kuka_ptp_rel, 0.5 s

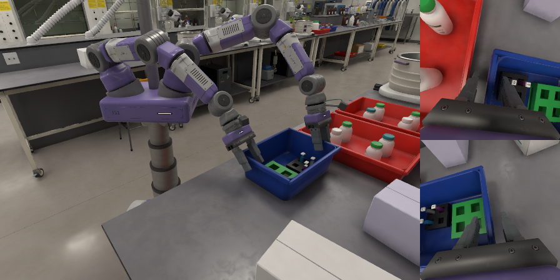R joints -57 91 4 59 102 -18 82, 384 442 88, 44 51 -74, 70 -71 -7, 48. L joints 99 45 39 87 138 -21 -1, 240 701 83, 33 24 -91, 71 -70 8, 48. Torso joints 390. Camera 1054 383 547, -87 -10 -49, -10 99 -3

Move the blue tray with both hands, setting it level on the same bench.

R: PTP_REL {A1 -7.72, A2 -15.61, A3 -8.31, A4 20.30, A5 -4.23, A6 4.98, A7 14.06}
L: PTP_REL {A1 12.25, A2 -10.73, A3 10.85, A4 8.98, A5 6.00, A6 -3.88, A7 -4.04}
